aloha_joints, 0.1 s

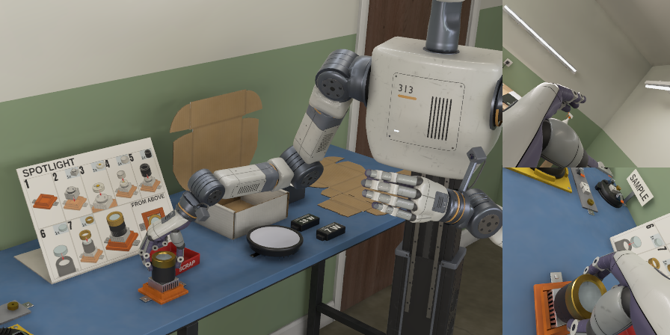R joints -24 21 31 108 8 -65 38, 330 -552 79, 1 0 -100, 59 -81 0, 50, tips 15 12 124, 24 78 126, 6 77 125, -10 43 56, -22 42 51. L joints 30 27 -27 110 53 -13 64, 596 41 523, 22 -97 10, -89 -24 -39, 96, tips 15 12 123, 21 -106 124, 4 -106 125, -13 -107 122, -28 -104 102. Torso joints 893. Base. Camera 1896 445 1043, -84 -41 -35, -45 89 4
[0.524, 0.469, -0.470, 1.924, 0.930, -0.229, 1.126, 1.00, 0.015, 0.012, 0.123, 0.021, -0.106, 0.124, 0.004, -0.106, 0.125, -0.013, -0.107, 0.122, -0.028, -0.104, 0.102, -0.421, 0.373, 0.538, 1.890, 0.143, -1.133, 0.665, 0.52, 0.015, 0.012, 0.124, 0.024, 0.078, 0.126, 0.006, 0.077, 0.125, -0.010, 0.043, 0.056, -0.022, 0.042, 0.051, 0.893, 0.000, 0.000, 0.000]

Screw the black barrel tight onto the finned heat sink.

[0.523, 0.469, -0.472, 1.923, 0.931, -0.226, 1.124, 1.00, 0.015, 0.012, 0.123, 0.021, -0.106, 0.124, 0.004, -0.106, 0.125, -0.013, -0.107, 0.122, -0.028, -0.104, 0.102, -0.210, 0.226, 0.527, 1.854, -0.239, -1.427, 1.008, 0.37, 0.017, 0.036, 0.121, 0.022, 0.064, 0.123, 0.006, 0.063, 0.122, -0.010, 0.044, 0.055, -0.021, 0.042, 0.051, 0.893, 0.000, 0.000, 0.000]
